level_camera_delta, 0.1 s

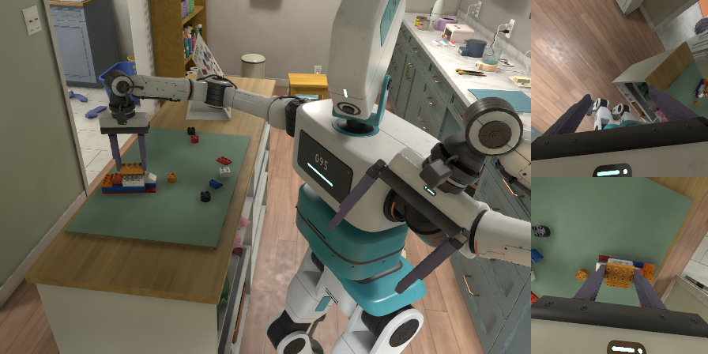R -374 667 1091, 1 100 0, -99 1 -10, 62. L 182 448 497, -43 90 7, -73 -39 56, 128. Base. Camera 770, 2 53 84, 100 -4 0

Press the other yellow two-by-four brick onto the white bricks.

R500500501500500500490 L500500500
